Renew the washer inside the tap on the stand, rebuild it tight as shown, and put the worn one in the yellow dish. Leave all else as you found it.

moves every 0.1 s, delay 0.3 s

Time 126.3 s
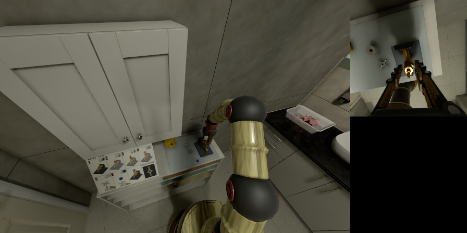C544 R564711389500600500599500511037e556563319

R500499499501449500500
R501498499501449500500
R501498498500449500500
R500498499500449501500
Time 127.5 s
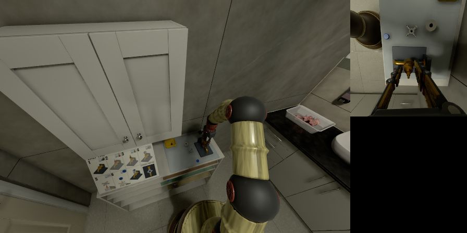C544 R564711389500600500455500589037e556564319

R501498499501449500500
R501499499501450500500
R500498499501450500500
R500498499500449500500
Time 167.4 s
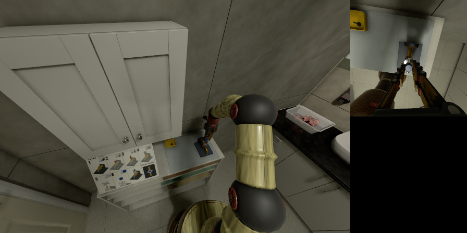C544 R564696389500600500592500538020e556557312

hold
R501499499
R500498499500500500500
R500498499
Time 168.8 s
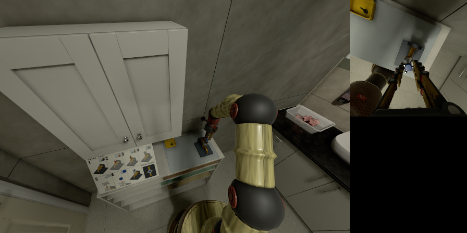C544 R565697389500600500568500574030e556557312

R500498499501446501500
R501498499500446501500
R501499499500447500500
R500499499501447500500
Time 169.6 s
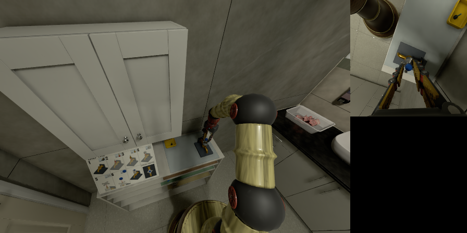C544 R564697389500600500425500566030e555557312

R500498499501447500500
R500498499501447500500
R500498499500447501500
R501499499500447501500
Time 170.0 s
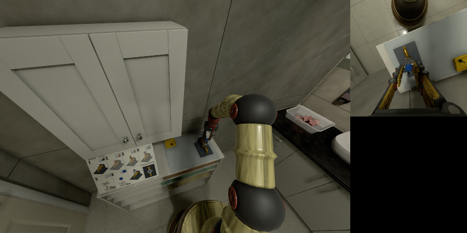C544 R564697389500600500400500492030e556557312

R501499499501447500500
R500498499501447500500
R500498499501447500500
R500498499500450501470
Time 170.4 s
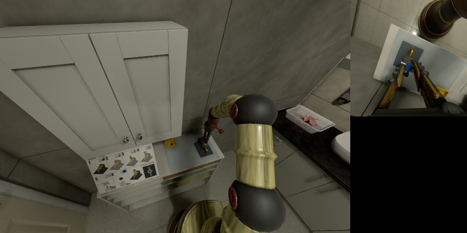C544 R565697389499600499436499424030e556557312

R500499499500469500500
R501498500501489500500
hold
hold
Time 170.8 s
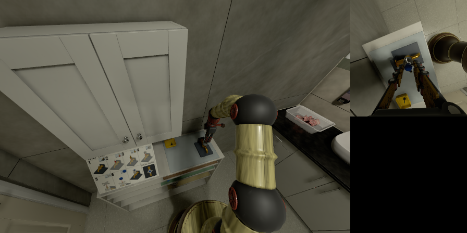C544 R565697389500600500499500400030e556557312

R500499498
Re500501509
hold
hold
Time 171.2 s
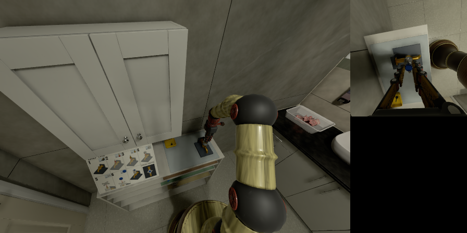C544 R565697389500600500517500402022e556557312

hold
R500499498499522500500
R500499498499544500500
R500499498499553500500
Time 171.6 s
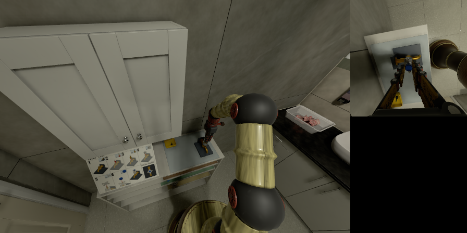C544 R565697389500600500517500402021e556556312

R500499499499553500500
R500499499499553500500
R500499499499553500500
R500499499499553500500
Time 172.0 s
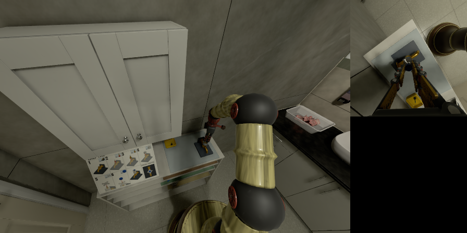C544 R565697389500600500466500406021e556556312

R500499499499553500500
R500499499499553500500
R500499499499553500500
R501499499499554500500
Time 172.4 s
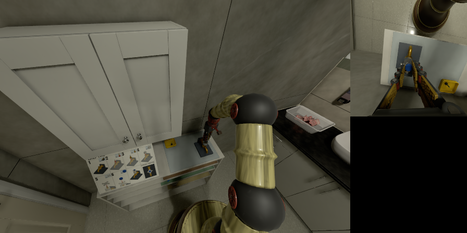C544 R565697389500600500409500458021e556557312

R501499500500554500500
R501499500500553500500
R501499500500553499500
R501499499500553499500
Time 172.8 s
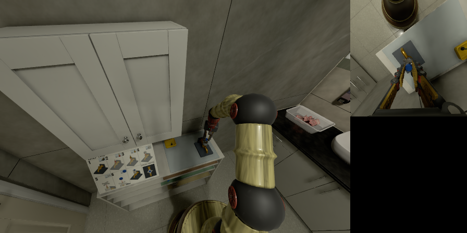C544 R564697389500600499407500536021e556557313

R501499499499553499500
R502499499499553500500
R502499499499553499500
R502499499499553499500
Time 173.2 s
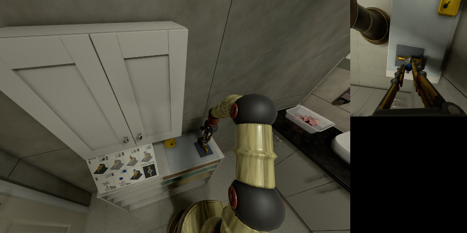C544 R564697389500600500460500592021e556557312

R502499499499553499500
R502499499500553500500
R502499498500553500500
R502499498499553499500
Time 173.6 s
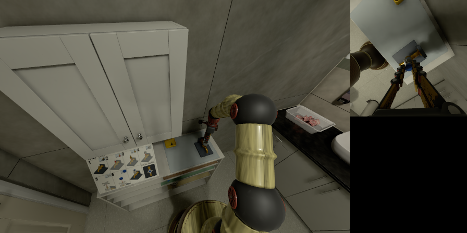C544 R565697389500600500537500593021e556557312

R502499498499550499510
R501499498499532500509
hold
hold
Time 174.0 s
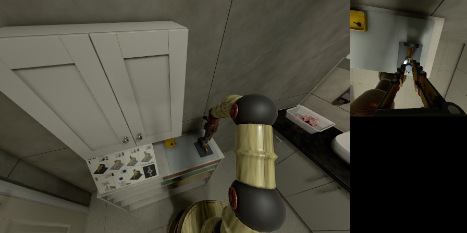C544 R565697389500600500592500538021e556557312

hold
hold
hold
hold
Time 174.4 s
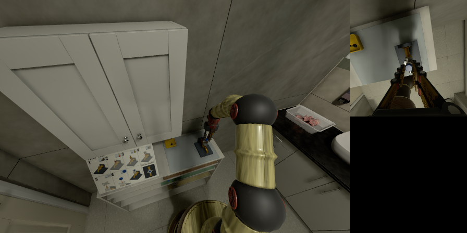C544 R564697389499600500599501511021e556557312

hold
R501499499501478500500
R501499499501456500500
R500498499501448500500
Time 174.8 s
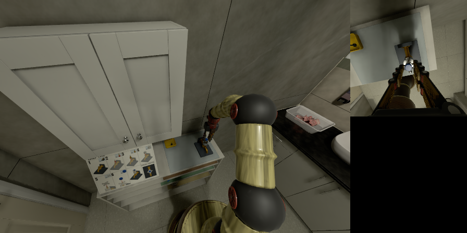C544 R564697389499600499599501511030e556557312

R500498499500447500500
R500498499500447500500
R500499499500447501500
R500498499501447501500
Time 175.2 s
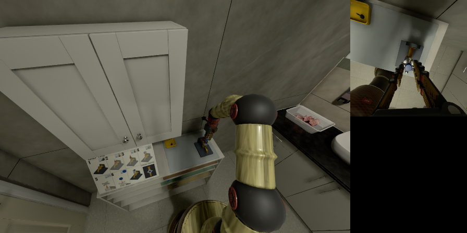C544 R564697389500600500575500566030e556557312

R501498499501447501500
R501498499501447500500
R501499499500447500500
R500499499500446500500
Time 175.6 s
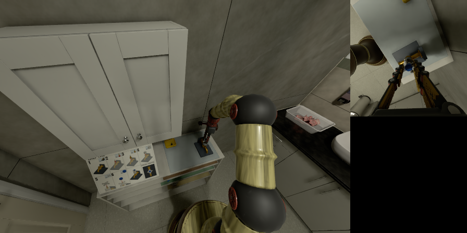C544 R564697389500600500515500599030e556557312

R500499499500446501500
R500498498500447501500
R501498498501447501500
R501498499501447500500
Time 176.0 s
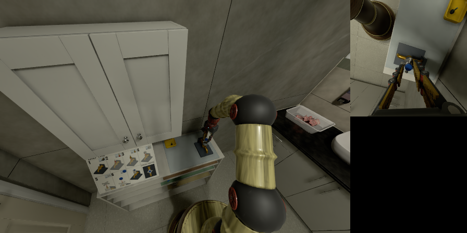C544 R565697389500600500431500573030e556557312

R500499499501447500500
R500499499500447500500
R500499499500447500500
R500499499501447501500
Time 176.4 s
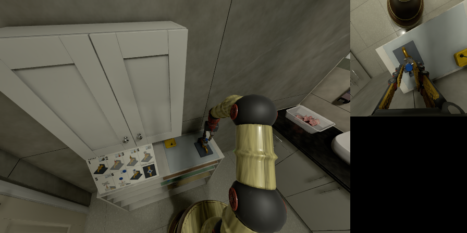C544 R565697389500600500400500502030e556557312

R500498499501447501500
R501498498501447500500
R501498499500447500500
R500499499500447500500
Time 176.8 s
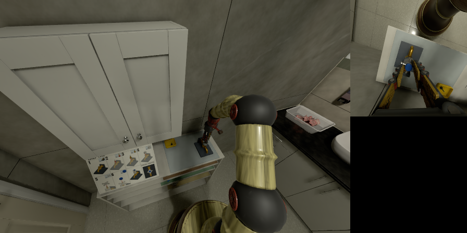C544 R565697389499600500428499430030e556557312

R500498500501450501470
R500498499501469501500
R501498499500489500500
Re500498508
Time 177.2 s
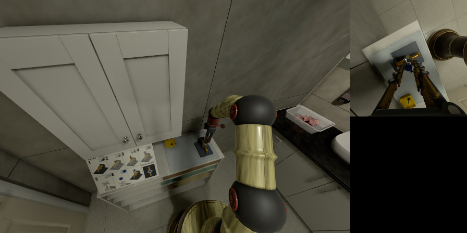C544 R565697389500600499490499401030e556558312

hold
hold
hold
hold
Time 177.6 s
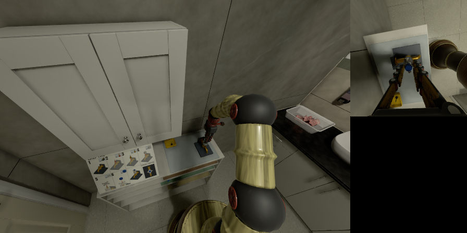C544 R565697389500600499518499402023e556557312

hold
R500499498500522500500
R500499498500544500500
R500499498500552500500
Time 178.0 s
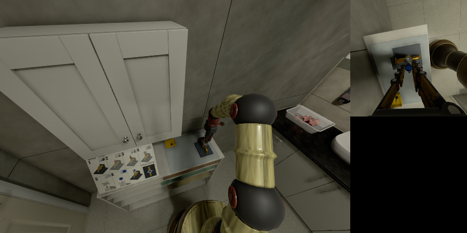C544 R565697389500600499518499402021e556557313

R500499499499552499500
R500499499499552499500
R500499499499552500500
R500499499500552500500
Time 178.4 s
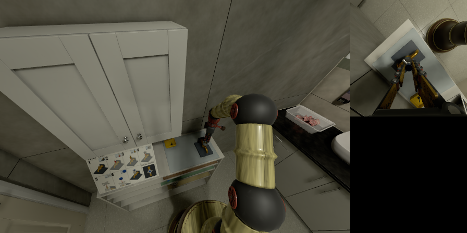C544 R565697389499600500467500406021e556557312

R500499499500553500500
R500499499499553500500
R501499499499552499500
R501499500499552499500
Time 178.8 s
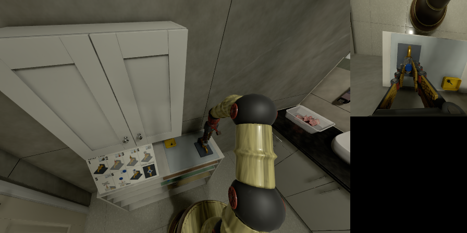C544 R564697389500600500406500465021e556557312

R501499500500553499500
R501499499500553499500
R501499499500552499500
R501499499499552499500
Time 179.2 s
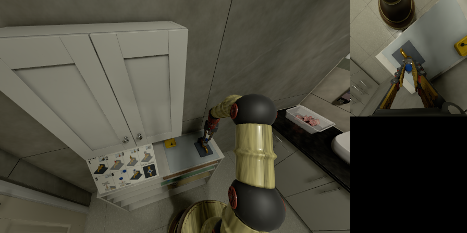C544 R565697389499600499409500542021e556557313

R501499499499552499500
R501499499499553499500
R502499499499553499500
R502499499499552500500
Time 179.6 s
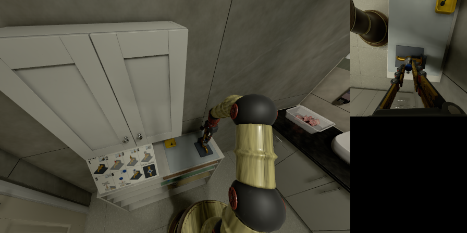C544 R564697389499600500456500590021e556557312

R502499499499550500500
R502499499499540500500
R502499499499530500500
R502499498499525500500
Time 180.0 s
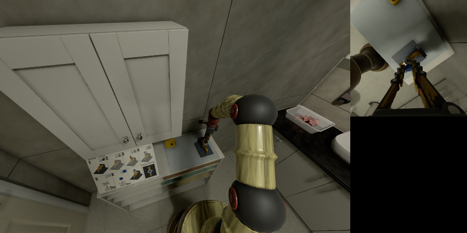C544 R565697389500600501541500591021e556557312

R501499498499523500500
R501499498499523500500
R501499499499522500500
R501499499500514500500
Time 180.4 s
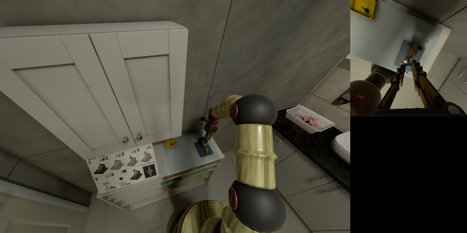C544 R565697389499600500576500565021e556557312

R501499499500506499500
hold
hold
R501499498500501500510
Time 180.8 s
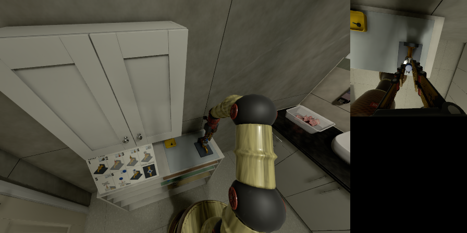C544 R564697389499600500589501546020e556557312

R501499498500501500509
hold
hold
R501498500
hold
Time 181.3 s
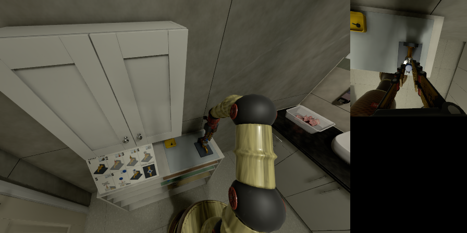C544 R564697389500600500589501545021e556557312

hold
hold
R500491498
R500484497501500500540
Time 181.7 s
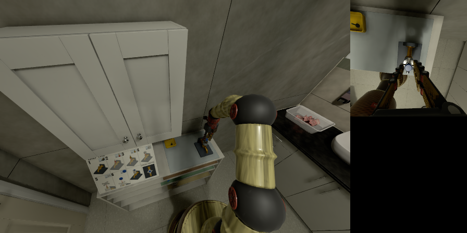C544 R565697389500600499590501544029e556557312

R499476491505501501540
R498472481508502503540
R497470471513504504540
R496473464517505505540
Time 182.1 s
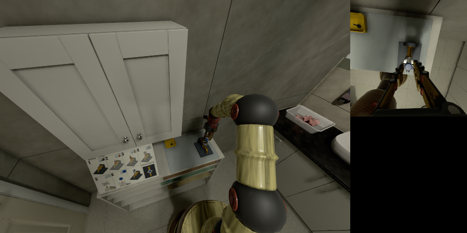C545 R564694389500600500590500544029e555556310

R495477461518505507538
R495480462518505507500
R496485466516505506500e496488449
R497488468514504506500e495493456
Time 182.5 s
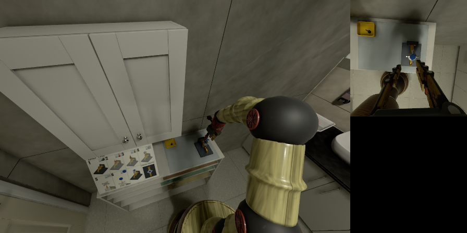C544 R563683378495598519592497540051e554544289

R497491470513503506500
R497494471513503506500
R497496472512503506500e489511460
R498501479509502505500
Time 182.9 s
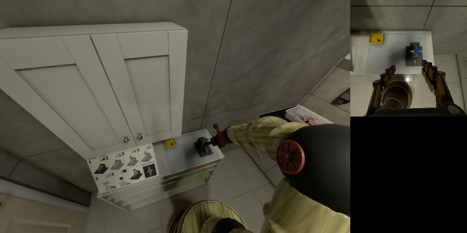C544 R561676364488589543594497533080e552538265

R499507489506502503500
R500506496
hold
hold
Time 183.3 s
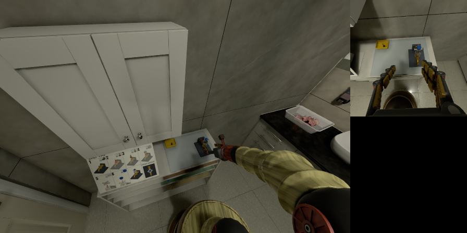C544 R560675354483580558596499529080e548544248

hold
hold
hold
hold
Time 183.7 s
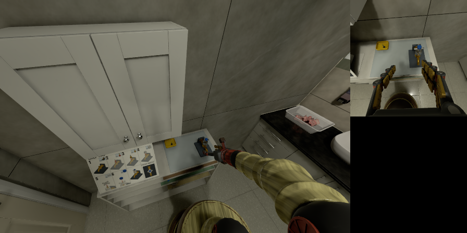C544 R559677352483577561596500527080e547546245

hold
hold
hold
hold
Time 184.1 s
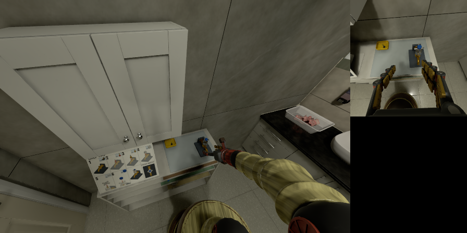C544 R559677352483578561596500528080e547546245

hold
hold
hold
hold
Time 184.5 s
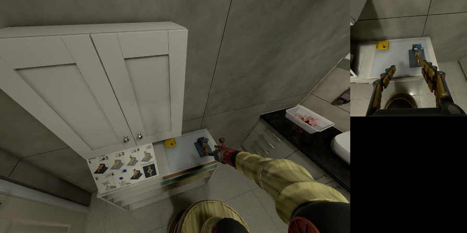C544 R559677352483578561596500528080e547546245

done
